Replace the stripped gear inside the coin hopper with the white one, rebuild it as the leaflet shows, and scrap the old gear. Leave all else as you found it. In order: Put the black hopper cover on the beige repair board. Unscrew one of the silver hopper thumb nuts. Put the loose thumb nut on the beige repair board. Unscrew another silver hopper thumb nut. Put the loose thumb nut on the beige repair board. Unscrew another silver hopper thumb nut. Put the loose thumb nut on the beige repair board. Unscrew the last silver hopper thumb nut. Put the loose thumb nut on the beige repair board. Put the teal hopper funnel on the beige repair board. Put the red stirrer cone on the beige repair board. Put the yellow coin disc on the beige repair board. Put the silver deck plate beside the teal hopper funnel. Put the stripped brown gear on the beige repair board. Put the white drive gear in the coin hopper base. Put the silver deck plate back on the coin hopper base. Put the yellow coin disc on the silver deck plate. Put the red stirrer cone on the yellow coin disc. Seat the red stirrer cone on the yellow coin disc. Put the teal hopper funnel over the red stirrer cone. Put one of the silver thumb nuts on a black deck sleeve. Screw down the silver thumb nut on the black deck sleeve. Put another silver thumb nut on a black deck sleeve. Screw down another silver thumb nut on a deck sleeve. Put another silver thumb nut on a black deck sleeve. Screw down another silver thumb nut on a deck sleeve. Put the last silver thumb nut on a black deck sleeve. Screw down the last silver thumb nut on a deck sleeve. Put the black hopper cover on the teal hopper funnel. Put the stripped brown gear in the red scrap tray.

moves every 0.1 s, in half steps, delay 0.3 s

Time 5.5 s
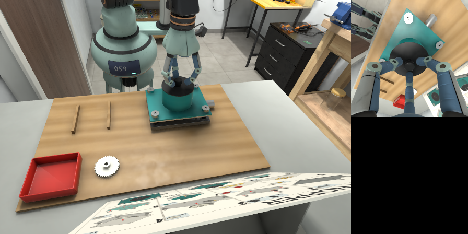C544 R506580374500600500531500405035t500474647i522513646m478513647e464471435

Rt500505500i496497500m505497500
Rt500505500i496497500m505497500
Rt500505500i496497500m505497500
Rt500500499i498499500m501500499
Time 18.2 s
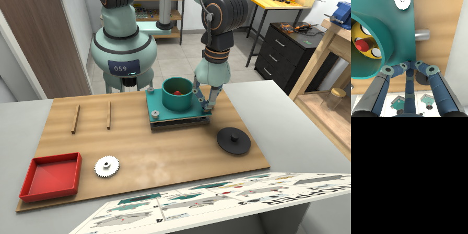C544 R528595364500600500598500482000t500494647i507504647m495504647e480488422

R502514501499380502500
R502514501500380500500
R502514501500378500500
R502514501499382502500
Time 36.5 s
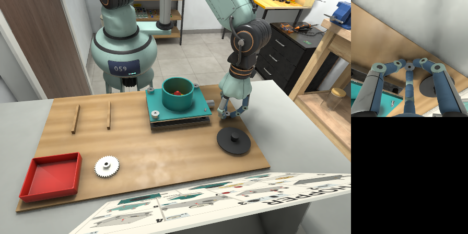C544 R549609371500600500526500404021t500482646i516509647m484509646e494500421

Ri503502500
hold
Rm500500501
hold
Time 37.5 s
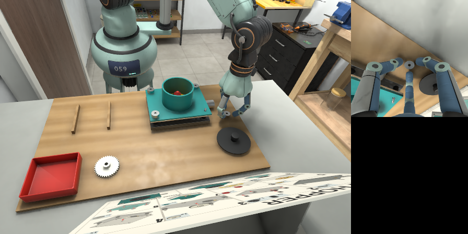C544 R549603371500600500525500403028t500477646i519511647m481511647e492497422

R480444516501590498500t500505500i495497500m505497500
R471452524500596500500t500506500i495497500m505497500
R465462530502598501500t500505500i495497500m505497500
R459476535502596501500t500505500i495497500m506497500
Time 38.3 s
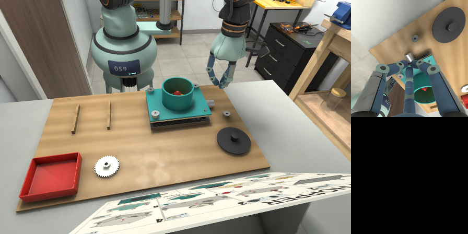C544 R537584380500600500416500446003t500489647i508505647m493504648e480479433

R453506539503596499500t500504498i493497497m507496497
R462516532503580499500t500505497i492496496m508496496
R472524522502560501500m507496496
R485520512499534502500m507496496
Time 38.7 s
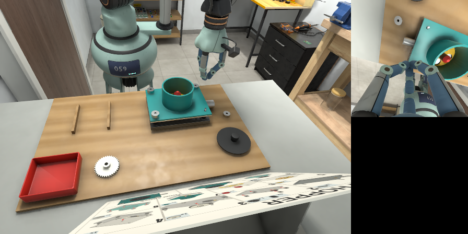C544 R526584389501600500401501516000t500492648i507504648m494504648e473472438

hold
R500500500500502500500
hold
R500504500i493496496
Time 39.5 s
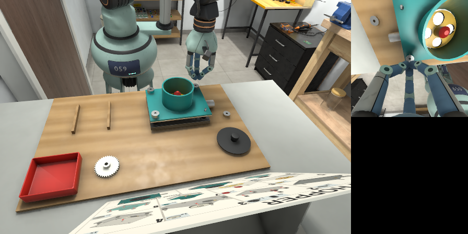C544 R522590392500600500410500544000t500492647i506503648m494503648e472472438

R499526502498386499500
R500526500499382502500t500507497i490494495m510494495
R500526500501380503500t500508496i489494494m511494494
R500526500499380502500
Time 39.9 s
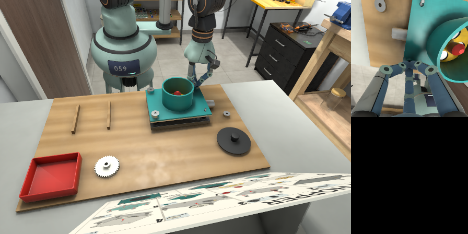C544 R522595392501600500400501490000t500492647i506503647m494503647e474474436

R499526502499382502500
R499526502499382502500
R498524499501380503500
R498522499501380503500
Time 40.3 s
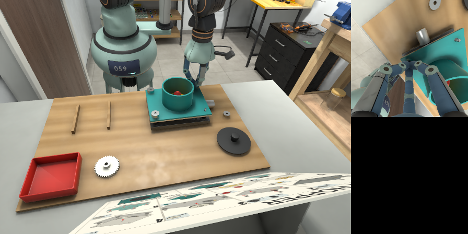C544 R522595392501600500445500416000t500492646i506503647m494503646e474474436

R498522499499380502500
R498520499499382502500
R498518499499380502500
R498518499499380502500
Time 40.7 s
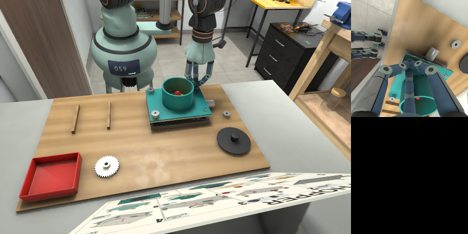C544 R522595392501600500520500402000t500492646i506503647m494503646e474474436

R498518499499378502500
R498518499499380502500
R498518499499380502500
R498518499499380502500
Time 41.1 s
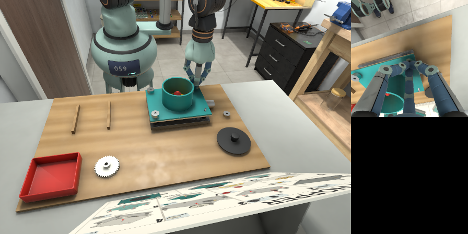C544 R522595392501600500593500464000t500492646i506503647m494503647e474474436

R499518497500382500500
R499518497500380500500
R501518498497378501500
R500518500497382501500
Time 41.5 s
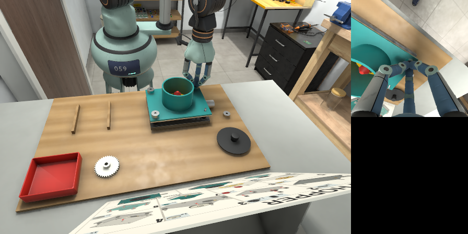C544 R522595393500600501592499540000t500492646i506503647m494503647e474474436

R501518498499382502500
R501518498499380502500
R500518500500380500500
R500514500500398500500
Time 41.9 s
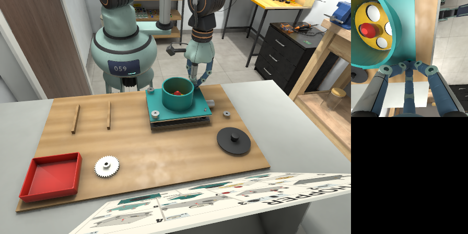C544 R522595392500600500515500599000t500493646i506503646m494503647e474474436

R500496500500478500500
R500478500500568500500
R500478500500608500500m511494494
R499490502502618501500i489494494
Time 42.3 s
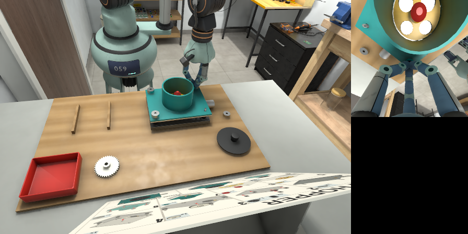C544 R522595392500600501453500588000t500492647i506503647m494502647e474474436

R500502500502618501500
R501504498500620500500
R500504500500618500500
R500504500501618498500
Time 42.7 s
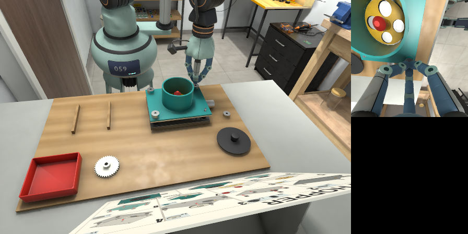C544 R522592392500600501541499591000t500492647i506503647m494503647e473473437

R500504500503620499500t500505498i492496496m508496496
R500504500502618501500i493496497m507497497
R500504500502618501500t500505498i494496497
R500504500500618500500m507497496
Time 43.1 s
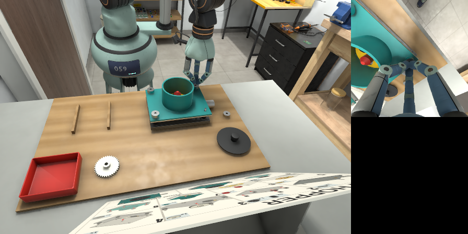C544 R522593392501600501597499526000t500492647i506503647m494503647e473473437

R500504500500620500500
R500504500501620498500m506496496
R500504500501618498500
R500502500502618501500t500505497
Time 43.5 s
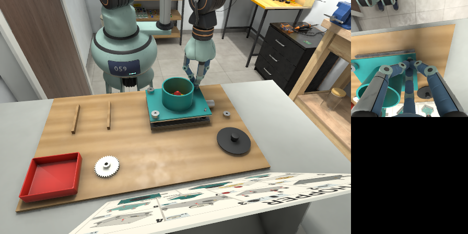C544 R522594392500600500580500440000t500492647i506503648m494503648e473473437

R499500502502616501500
R500500500501620498500
R500500500501618498500t500504498i494496496
R500500500502620501500
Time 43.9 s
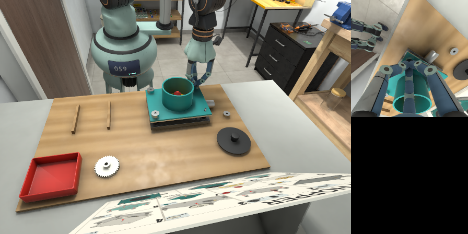C544 R522594392500600501504501400000t500492647i506503648m494503647e473474437

R500500500502618501500
R500500500500620500500
R500500500500620500500i495497497m506497497
R500500500500618500500
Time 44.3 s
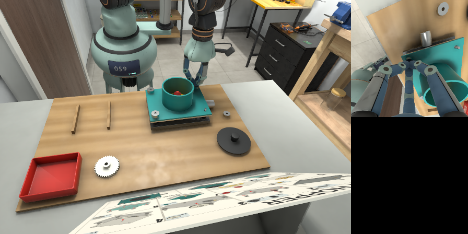C544 R522594392500600501433501426000t500491647i506503647m494502647e473474437

R500502500500620500500
R500502500500602500500
R502512501500518500500m505497497
R502522501500430500500
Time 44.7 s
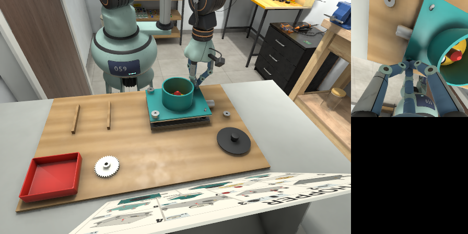C544 R522594392500600500402500518000t500491647i506503647m494503647e473474437

R500518500500390500500m505497497
R500518500500382500500t500506497i493496496m507496496
R500518500500380500500t500508496i490494494m510495494
R499518502499378502500
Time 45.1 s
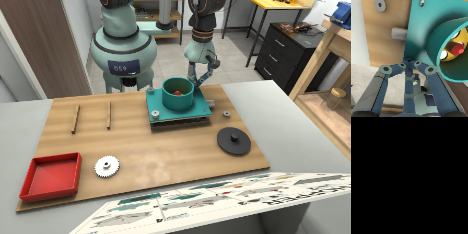C544 R522595392500600500400500491000t500492647i506503647m493502647e474474436

R499518502499378502500m511495495
R500518500499378502500
R498518499500378500500i490494495
R498518499500378500500t500508497i489494495m512495495
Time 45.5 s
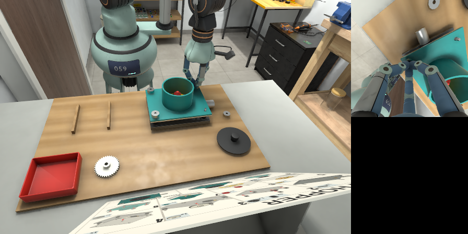C544 R522595392500600500445500417000t500492646i506503646m494502646e474474436

R498518499499380502500
R499518502499380502500
R498518499499380502500
R498518499499380502500
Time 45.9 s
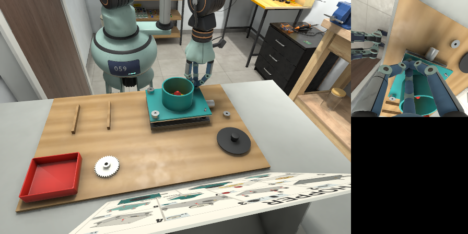C544 R522595392501600500530500405000t500492647i506503647m494502647e474474436

R498518499499378502500
R498518499499378502500
R498518499499378502500
R498518499499380502500
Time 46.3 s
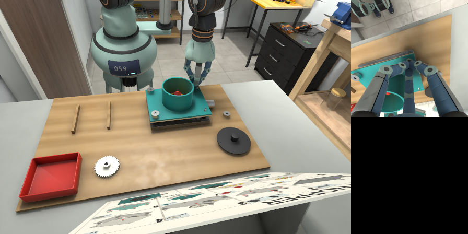C544 R522595392501600500593499463000t500492647i506503647m494502647e474474436

R498518499499380502500
R498518499499380502500
R498518499499380502500
R498518499499378502500
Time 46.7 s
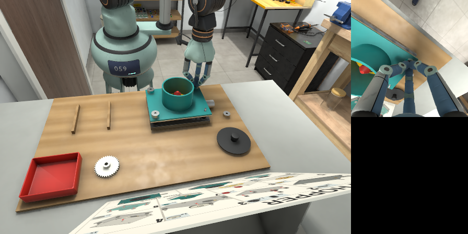C544 R522595392501600500592499540000t500492647i505503647m494502647e474474436

R500518500499378502500
R500518500499378502500
R501518498500380500500
R501518498500386500500
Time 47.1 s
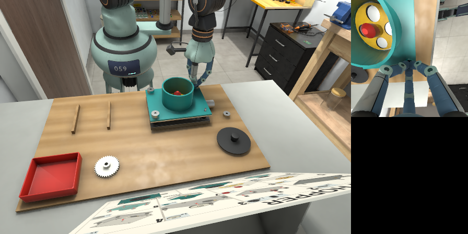C544 R522595392500600500526499596000t500492647i505503647m494502647e474474436

R500518500500430500500
R500518500500474500500
hold
hold
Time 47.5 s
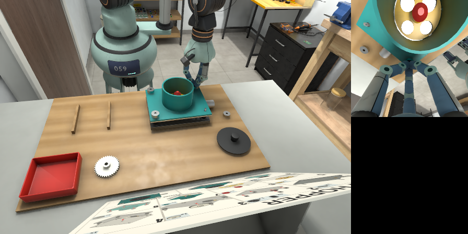C544 R522595392501600501445500583000t500492647i505503647m494502647e474474436

R500498500500548500500
R500480500500598500500
R500478500500616500500
R500492500502616501500i489494493
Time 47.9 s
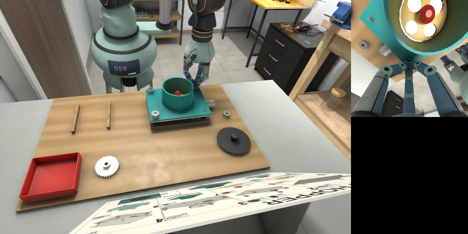C544 R522594392501600501447500585000t500492647i506502647m494502647e474474436

R501502498502620501500
R501504498500618500500
R500504500500618500500
R499504502501620498500
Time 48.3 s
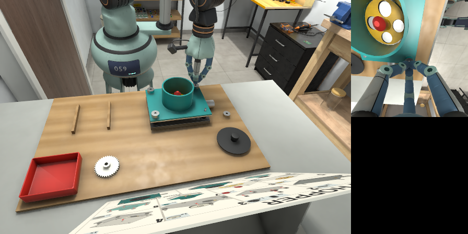C544 R522592392500600501541499591000t500492647i506503648m494502648e473473438

R500504500501618498500t500505497i493497496m507497496
R500504500503618499500i494497496
R500504500502618501500m506497496
R500504500502620501500
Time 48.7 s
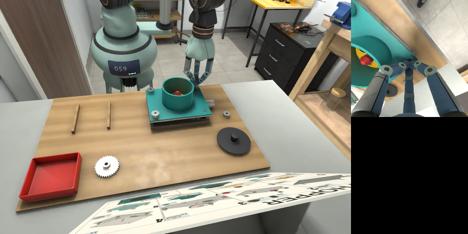C544 R522592392500600500593500536000t500492647i506503648m494503648e473473437

R500504500500620500500t500505498
R500504500501618498500
R500504500501618498500t500504498i494496497
R500502500502618501500
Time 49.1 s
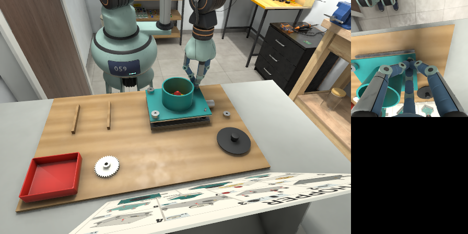C544 R522593392500600500580500441000t500492647i506503647m494503647e473473437

R500500500502618501500
R500500500500618500500
R500500500501618498500
R499500502501618498500m506497497
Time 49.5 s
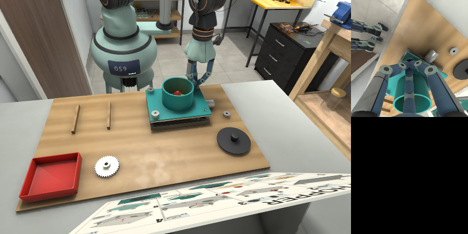C544 R522594392500600501504501400000t500492647i506503648m494503647e474474437

R500500500500618500500
R500500500502618501500i495496497
R500502500502618501500
R500500500500618500500
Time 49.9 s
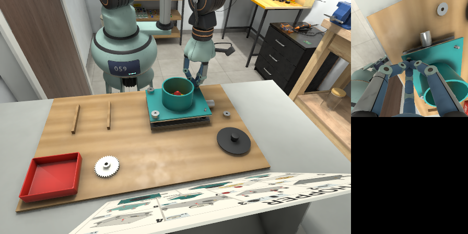C544 R522594392500600500432501426000t500492647i506503648m494503647e473473437

R500500500500618500500
R500502500500604500500
R500512500500518500500
R500520500500430500500m505497497
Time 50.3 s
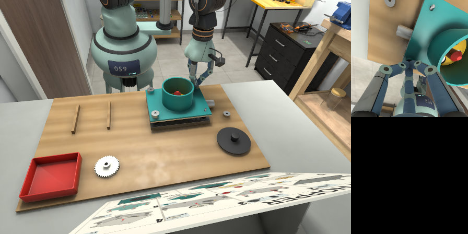C544 R522594392500600501400500506000t500492647i506503648m494503647e473474437

R500518500500388500500i495497497
R500518500500382500500t500506497i493496496m508497496
R500518500500380500500t500508496i490494494m511495494
R500518500499380502500
